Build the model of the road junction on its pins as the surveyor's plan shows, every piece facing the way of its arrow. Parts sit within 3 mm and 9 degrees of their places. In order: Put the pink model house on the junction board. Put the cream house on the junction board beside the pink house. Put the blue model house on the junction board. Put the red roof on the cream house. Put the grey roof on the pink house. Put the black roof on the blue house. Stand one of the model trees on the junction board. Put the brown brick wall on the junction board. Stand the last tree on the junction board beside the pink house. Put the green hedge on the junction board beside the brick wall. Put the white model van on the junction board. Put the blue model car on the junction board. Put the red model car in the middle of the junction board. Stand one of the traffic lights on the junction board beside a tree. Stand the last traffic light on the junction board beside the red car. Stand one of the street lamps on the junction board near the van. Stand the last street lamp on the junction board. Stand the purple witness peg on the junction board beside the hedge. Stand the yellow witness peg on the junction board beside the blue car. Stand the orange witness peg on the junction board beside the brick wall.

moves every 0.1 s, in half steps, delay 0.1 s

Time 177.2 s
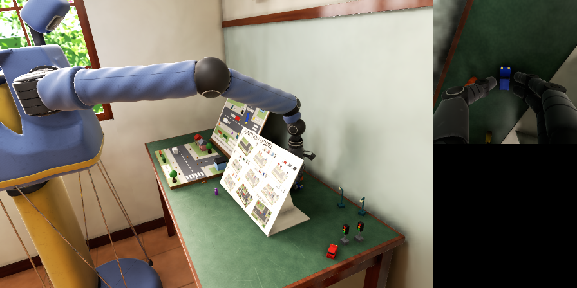C524 R571677507500600500432500426034t500471676i515528678m485527678e487541453

hold
Rt500504500i500496500m500496500
Rt500511500i500489500m500489500
Rt500502500i500499500m500498500
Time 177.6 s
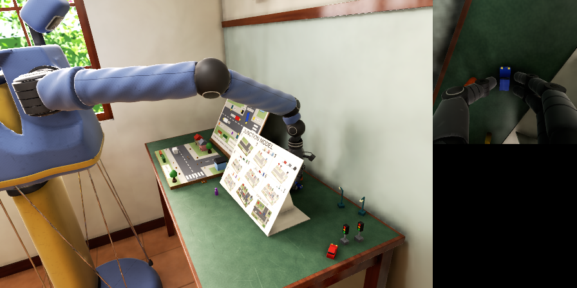C524 R571677507501600500432500426032t500472676i515527678m485527678e487542453

Rt500502500i500498500m500498500
Rt500505500i500495500m500495500
Rt500505500i500495500m500495500
Rt500504500i500495500m500495500
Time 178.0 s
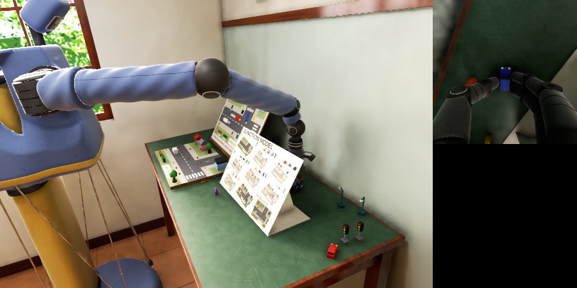C524 R571677507501600500432500426020t500478677i515521678m485521678e487542453

Rt500502499i500499499m500498499
Rt500506497i500497498m500496498
Rt500509496i500495497m500494497
Rt500508497i500494498
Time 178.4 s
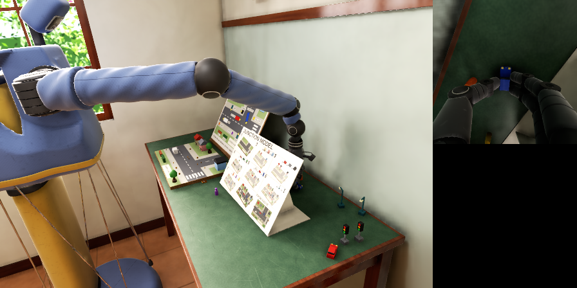C524 R571677507501600500432500426017t500480676i515520678m485519678e487542453

hold
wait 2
R498480502
R496462502
R491434507500504500500
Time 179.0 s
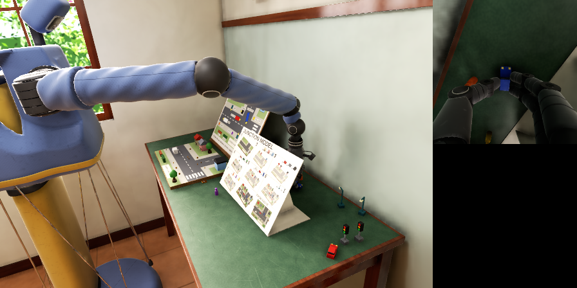C524 R572675508501600500432500426017t500480676i515519678m485519678e487541453

R485414517498510500500
R476394532496518500500
R465386546496524502500
R456384555496530502500
